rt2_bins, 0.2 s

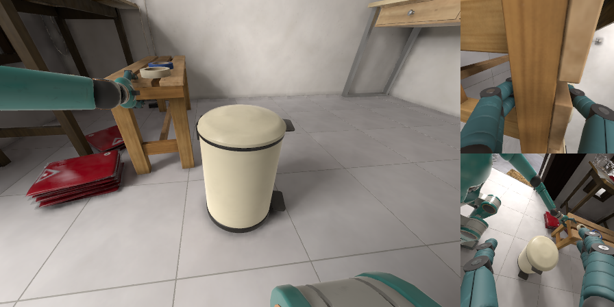R 444 -276 737, 12 82 -55, 90 14 41, 126, tips 0 -75 146, 12 74 147, -12 74 147. L 893 198 388, 97 -5 -23, 23 -2 97, 54, tips 0 51 145, 12 -21 148, -12 -21 149. Camera 188 -16 560, 81 -15 -56, -19 -98 0

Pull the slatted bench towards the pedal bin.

0 128 128 128 128 128 128 0 128 128 128 128 128 128 128 128 128 111 128 128 128 128 128 175 128 128 128 128 128 128 128 128 128
